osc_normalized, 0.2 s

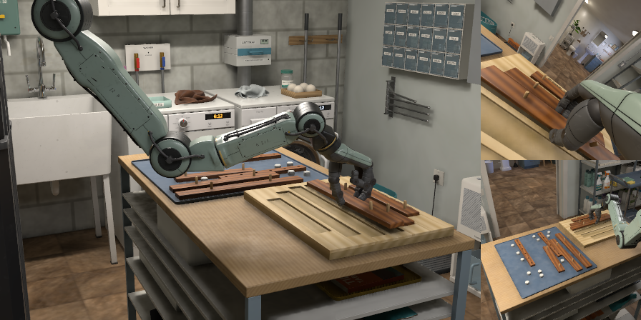R 763 -144 51, 8 -2 -100, 99 11 8, 35, tips 21 29 149, 30 83 150, 8 83 149, -14 52 67. Base. Camera 27 -1492 568, 30 92 -27, 95 -31 0

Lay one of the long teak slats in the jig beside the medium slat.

[-0.023, 0.015, -0.008, 0.000, 0.000, 0.000, 0.65, 0.000, 0.000, 0.000, 0.000, 0.000, 0.000, 0.000, 0.000, 0.000, 0.000, 0.000, 0.000, 0.000, 0.000, 0.000]
